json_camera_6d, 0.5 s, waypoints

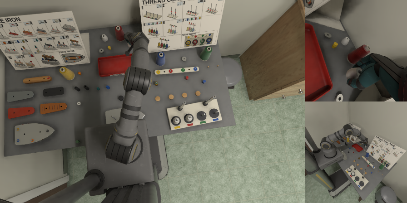R -123 -322 1122, 0 19 98, -54 -82 16, 27, tips 12 19 104, 18 60 106, 3 59 105. Base. Camera 1095, 0 -20 -98
{"arm": {"position": [-0.123, -0.322, 1.122], "rotation": [-0.839, 0.534, -0.104, -0.545, -0.823, 0.161], "gripper": 0.027, "thumb": [0.012, 0.019, 0.104], "index": [0.018, 0.060, 0.106], "middle": [0.003, 0.059, 0.105]}, "base": [0.000, 0.000, 0.000]}

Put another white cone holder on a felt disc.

{"arm": {"position": [-0.027, -0.236, 1.040], "rotation": [-0.814, 0.569, -0.115, -0.581, -0.797, 0.166], "gripper": 0.013, "thumb": [0.014, 0.035, 0.100], "index": [0.017, 0.048, 0.103], "middle": [0.003, 0.054, 0.104]}, "base": [0.000, 0.000, 0.000]}
